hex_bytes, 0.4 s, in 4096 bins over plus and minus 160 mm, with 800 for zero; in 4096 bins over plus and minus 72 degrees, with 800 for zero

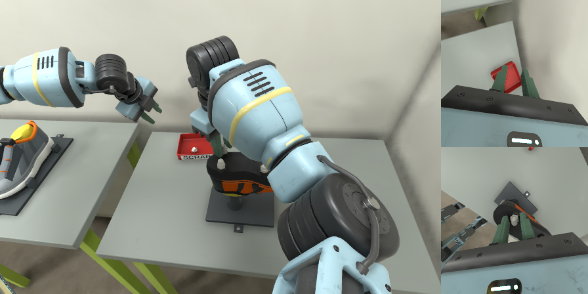R -31 423 408, 0 100 1, 68 -1 74, 24. L -246 485 621, 16 91 39, 54 -41 73, 30. Base. Camera 638, -6 72 69, 100 9 0

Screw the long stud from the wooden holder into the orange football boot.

80080080080180238EC8C800800800800800800BAD800800800
